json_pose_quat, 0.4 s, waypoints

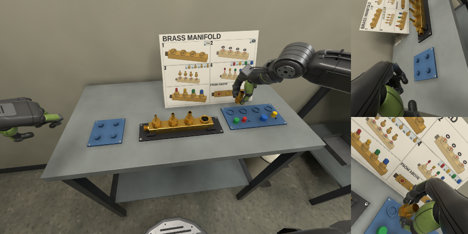R 500 -309 986, 0 0 -100, 100 7 0, 25, tips 15 26 124, 24 66 125, 6 65 126, -10 41 57, -22 41 52. L 389 326 1022, 32 19 -93, -50 86 1, 22, tips 17 -21 106, 17 -73 107, 6 -43 74, -10 -40 66, -21 -39 60. Base. Head -7 47. Camera 100 -10 1346, 67 -8 -74, -12 -99 0
{"right": {"position": [0.500, -0.309, 0.986], "rotation": [0.001, -0.683, -0.730, 0.002], "gripper": 0.025, "thumb": [0.015, 0.026, 0.124], "index": [0.024, 0.066, 0.125], "middle": [0.006, 0.065, 0.126], "ring": [-0.010, 0.041, 0.057], "little": [-0.022, 0.041, 0.052]}, "left": {"position": [0.389, 0.326, 1.022], "rotation": [0.184, -0.256, 0.948, 0.052], "gripper": 0.022, "thumb": [0.017, -0.021, 0.106], "index": [0.017, -0.073, 0.107], "middle": [0.006, -0.043, 0.074], "ring": [-0.010, -0.040, 0.066], "little": [-0.021, -0.039, 0.060]}, "base": [0.000, 0.000, 0.000], "head": [-0.122, 0.826]}

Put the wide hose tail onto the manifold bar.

{"right": {"position": [0.489, -0.268, 0.987], "rotation": [0.002, -0.565, -0.825, 0.001], "gripper": 0.010, "thumb": [0.016, 0.043, 0.119], "index": [0.023, 0.058, 0.123], "middle": [0.006, 0.056, 0.122], "ring": [-0.010, 0.042, 0.056], "little": [-0.022, 0.042, 0.051]}, "left": {"position": [0.388, 0.326, 1.022], "rotation": [0.182, -0.254, 0.949, 0.049], "ring": [-0.010, -0.041, 0.066]}, "head": [-0.123, 0.825]}
